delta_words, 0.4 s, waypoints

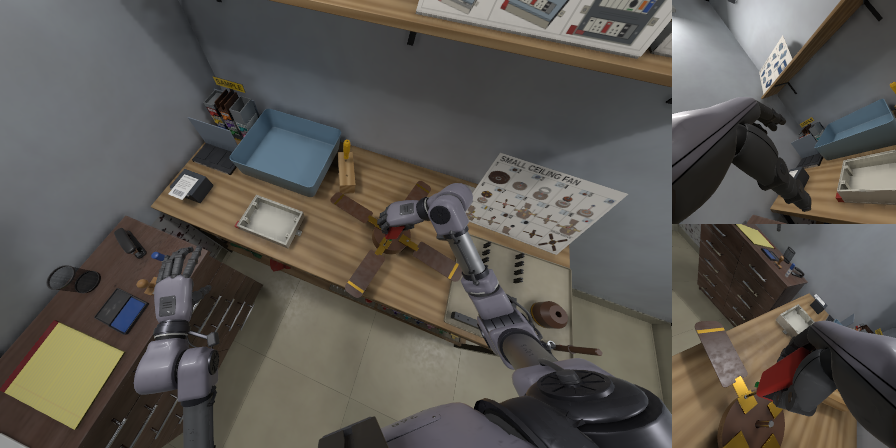R 188 679 281, 1 100 2, -99 1 12, 35, tips 8 20 123, 22 68 125, 5 72 125, -13 71 121, -32 66 110. L -355 587 129, -10 71 70, 10 71 -70, 96, tips 15 12 123, 26 -105 124, 5 -106 125, -16 -106 122, -40 -102 103. Base. Head -18 66. Camera 915, 0 91 41, 100 0 0

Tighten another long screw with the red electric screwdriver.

R right 1 down 13 near 4 tipnear 1 close 17t510542485i499480493m500488497r501495499l500500500 L left 1 near 1 tipaway 0t500500500i500500500m500500500 E501500
